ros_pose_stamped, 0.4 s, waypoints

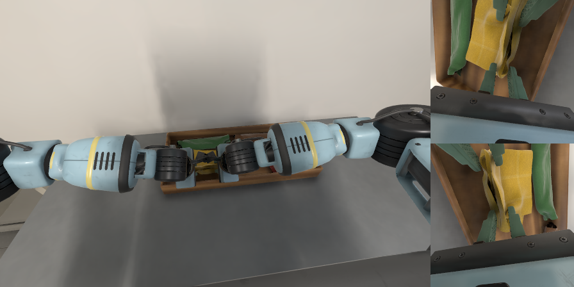R 519 -62 45, 54 19 -82, 84 0 55, 22. L 516 25 43, 53 -18 -83, -84 1 -54, 22. Base. Head -7 45. Camera 168 -10 510, 71 -9 -70, -12 -99 0
right_pose: {position: {x: 0.5194, y: -0.0622, z: 0.0446}, orientation: {x: 0.654, y: 0.695, z: 0.266, w: 0.135}}
right_gripper: {position: 0.0224}
left_pose: {position: {x: 0.5158, y: 0.0252, z: 0.0435}, orientation: {x: -0.657, y: 0.695, z: -0.258, w: 0.138}}
left_gripper: {position: 0.0219}
base: {forward: 0.0000, left: 0.0000, turn_left: 0.000}
head: {pan: -0.120, tilt: 0.779}

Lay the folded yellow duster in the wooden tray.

right_pose: {position: {x: 0.5056, y: -0.0660, z: 0.0724}, orientation: {x: 0.667, y: 0.697, z: 0.238, w: 0.113}}
left_pose: {position: {x: 0.5024, y: 0.0280, z: 0.0712}, orientation: {x: -0.665, y: 0.699, z: -0.236, w: 0.114}}
base: {forward: 0.0000, left: 0.0002, turn_left: 0.000}
head: {pan: -0.118, tilt: 0.779}
